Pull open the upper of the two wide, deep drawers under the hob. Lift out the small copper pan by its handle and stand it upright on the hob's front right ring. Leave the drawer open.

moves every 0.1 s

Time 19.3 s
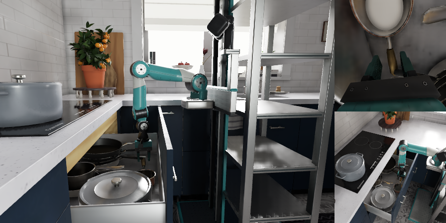C510 R466618513502599490402500482046e463490519

R501533495
R501528497
R502523498
R501517499
R501509500
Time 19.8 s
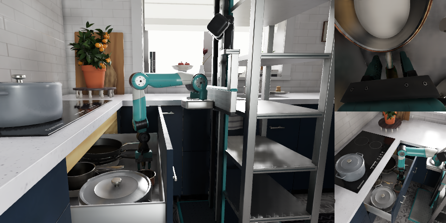C510 R466632511502599490402500483046e463504517

hold
hold
hold
R501500500500500500460
R501500500500500500460
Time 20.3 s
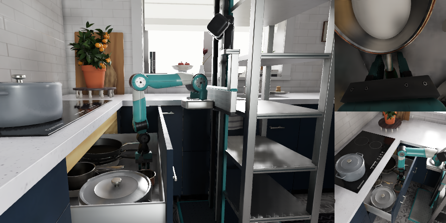C510 R466633511502599490402500483025e462504517

R500500500500500500466
hold
hold
hold
R504500500500503500500
R506499500500507500500
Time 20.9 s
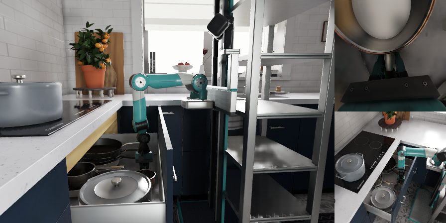C510 R466633511502599489401500485024e462504517

R509495499498510500500
R509489499494511500500
R507478497488508500500
R503468496483504499500
R499459495481501499500
